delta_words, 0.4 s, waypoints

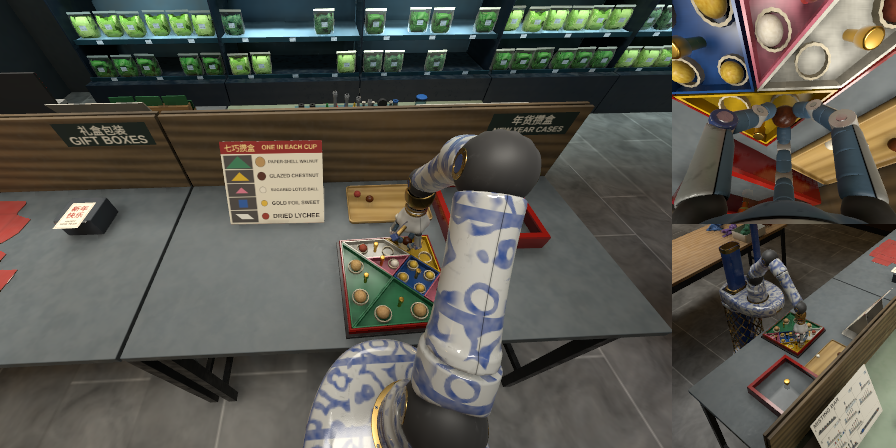R 225 695 532, 5 100 6, -30 -4 95, 23, tips 0 -19 146, 17 10 146, -17 9 146. Base. Camera 750, 0 76 65, 100 0 0

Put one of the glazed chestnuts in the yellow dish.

R right 1 down 2 away 1 close 15t500508497i488495495m510492494 B500500500
